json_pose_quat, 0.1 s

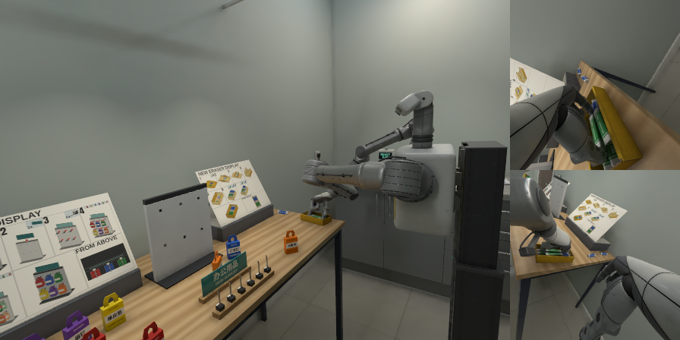R 482 -474 126, 5 20 -98, 86 49 15, 61, tips 10 -2 134, 16 104 135, 7 47 80, -11 43 71. L 544 -201 26, 12 50 -86, -98 19 -2, 42, tips 12 -11 134, 17 -90 136, 7 -49 68, -11 -47 60. Base. Camera 1 1124 553, 57 -81 -17, -82 -56 -7
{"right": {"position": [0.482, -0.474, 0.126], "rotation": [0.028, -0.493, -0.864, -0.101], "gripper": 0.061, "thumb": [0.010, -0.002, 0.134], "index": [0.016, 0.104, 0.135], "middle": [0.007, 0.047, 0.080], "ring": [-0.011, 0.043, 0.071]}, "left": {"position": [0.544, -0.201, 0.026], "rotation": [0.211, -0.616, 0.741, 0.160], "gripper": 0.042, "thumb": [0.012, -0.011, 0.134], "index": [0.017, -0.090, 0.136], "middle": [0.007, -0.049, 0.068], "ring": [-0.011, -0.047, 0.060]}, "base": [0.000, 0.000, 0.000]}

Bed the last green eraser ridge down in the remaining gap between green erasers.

{"right": {"index": [0.016, 0.104, 0.136]}, "left": {"position": [0.544, -0.201, 0.025], "rotation": [0.212, -0.616, 0.742, 0.160], "gripper": 0.039, "thumb": [0.012, -0.012, 0.134], "index": [0.017, -0.089, 0.136]}}
